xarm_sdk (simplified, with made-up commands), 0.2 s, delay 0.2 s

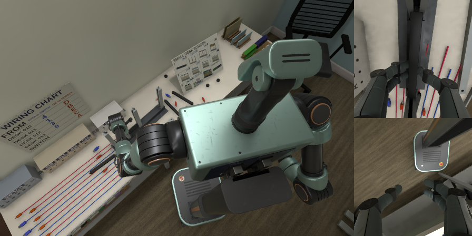R 130 -256 133, -5 4 -100, 2 100 4, 45, tips 0 -31 145, 12 30 146, -12 30 146. L 406 433 77, 4 1 -100, -84 -54 -4, 13, tips 0 16 145, 12 -14 146, -12 -14 146. Base. Camera -119 221 1271, 43 -10 -90, -23 -97 0
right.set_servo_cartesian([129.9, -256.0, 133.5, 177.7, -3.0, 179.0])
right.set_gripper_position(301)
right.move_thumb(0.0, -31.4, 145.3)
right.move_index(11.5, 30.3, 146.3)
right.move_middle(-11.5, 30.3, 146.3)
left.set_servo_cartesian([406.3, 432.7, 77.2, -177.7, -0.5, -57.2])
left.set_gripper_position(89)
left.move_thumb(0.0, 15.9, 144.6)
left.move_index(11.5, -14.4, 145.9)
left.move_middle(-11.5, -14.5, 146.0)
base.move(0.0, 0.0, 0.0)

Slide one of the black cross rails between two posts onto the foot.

right.set_servo_cartesian([129.8, -256.0, 133.4, 177.7, -3.0, 179.0])
right.set_gripper_position(303)
right.move_thumb(0.0, -31.7, 145.3)
right.move_index(11.5, 30.6, 146.3)
right.move_middle(-11.5, 30.6, 146.3)
left.set_servo_cartesian([405.7, 433.3, 59.1, -177.5, -0.5, -57.2])
left.set_gripper_position(0)
left.move_thumb(0.0, 0.5, 137.6)
left.move_index(11.5, -2.2, 140.9)
left.move_middle(-11.5, -2.3, 141.0)
